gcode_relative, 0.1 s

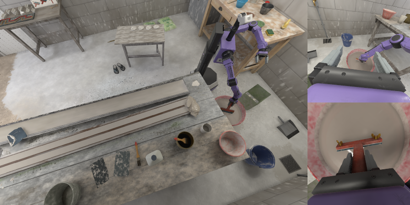R 364 -558 333, -1 -36 -93, -100 8 -1, 37. L 454 -218 884, 8 -94 -34, -100 -9 0, 94. Base. Camera -490 -1516 2030, -15 41 -90, 97 23 -5

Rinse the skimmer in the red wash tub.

T1 G91 G1 X8.3 Y-0.4 Z-14.0 A0.0 B0.0 C0.0 S0.3
